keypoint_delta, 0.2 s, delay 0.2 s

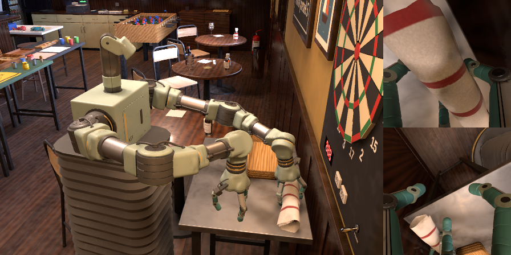R 130 727 917, 0 100 0, -32 0 95, 80, tips 0 -48 147, 42 24 147, -42 24 147. L 385 852 1150, 20 98 -4, 95 -21 -22, 81, tips 0 38 149, 42 -34 147, -41 -34 147. Base. Camera 876, 0 43 90, 100 1 0

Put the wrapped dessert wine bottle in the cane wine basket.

R500500500501500495498500504t500500500i499500500m500500500 L500499500485503503513497497t500472490i497512500m503512500 B500500500
